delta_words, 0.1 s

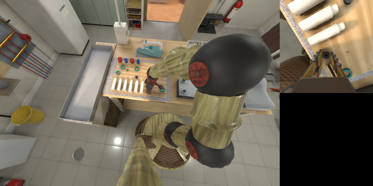R 87 763 338, 0 100 0, 50 0 86, 26. Base. Camera 794, 0 92 38, 100 0 0

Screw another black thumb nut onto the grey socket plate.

R up 8 close 24
